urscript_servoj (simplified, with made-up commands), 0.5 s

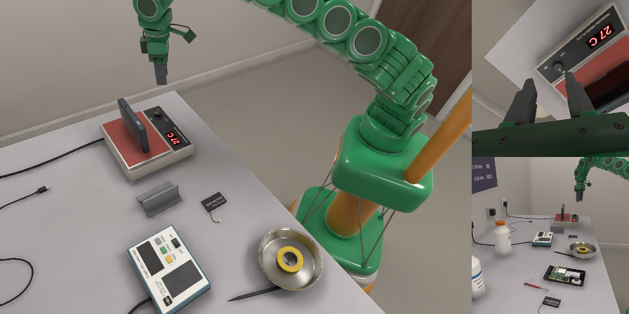R joints -59 18 23 3 -26 34 -16, 742 273 190, 0 0 -100, -49 87 0, 41. Camera 279 916 707, 20 -64 -74, -92 -39 8
servoj([-1.0348, 0.3106, 0.3972, 0.0577, -0.4499, 0.5986, -0.2751])
rq_move(142)

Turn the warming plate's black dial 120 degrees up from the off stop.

halt
